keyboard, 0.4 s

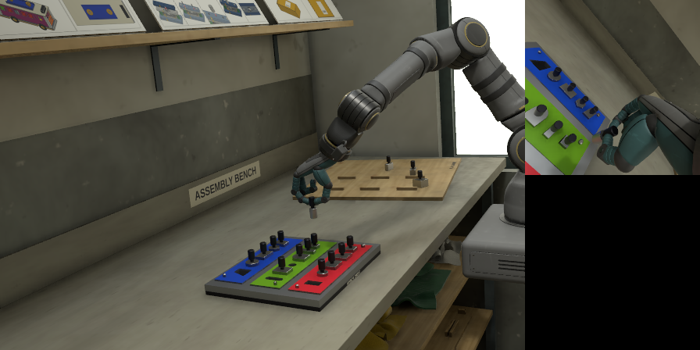R 66 330 1206, -1 100 2, -86 -2 51, 3, tips 15 26 90, 15 47 92, 6 37 53. Base. Camera 433, -2 21 98, 99 10 0

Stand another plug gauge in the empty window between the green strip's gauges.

> a41 f19 s78 x3
